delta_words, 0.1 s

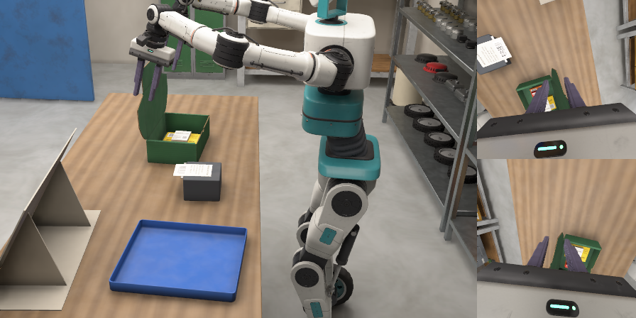R -256 618 2001, -25 97 -7, 96 24 -12, 40. L -288 604 1645, -24 97 3, -94 -25 22, 40. Base. Camera 868, 1 45 89, 100 -2 0

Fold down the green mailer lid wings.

R left 1 down 2 near 1 L left 12 down 4 near 2 tipaway 1 ccw 5 B500500500
